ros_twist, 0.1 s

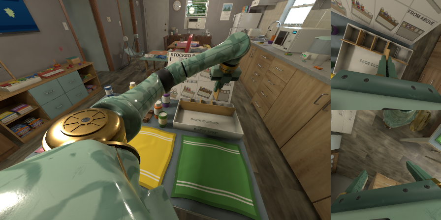R 401 -286 238, 0 0 -100, 0 100 0, 110. L 612 416 159, 16 24 -96, 84 -54 1, 3. Base. Head 62 38. Camera 142 76 434, 37 70 -61, 88 -47 0

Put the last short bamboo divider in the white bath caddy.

right_twist: {linear: {x: 0.000, y: 0.000, z: 0.000}, angular: {x: 0.00, y: 0.00, z: 0.00}}
right_gripper: {position: 0.110}
left_twist: {linear: {x: 0.135, y: -0.041, z: -0.048}, angular: {x: 0.03, y: -0.02, z: -0.35}}
left_gripper: {position: 0.000}
cmd_vel: {linear: {x: 0.000, y: 0.000}, angular: {z: 0.00}}
head: {pan: 0.00, tilt: 0.00}
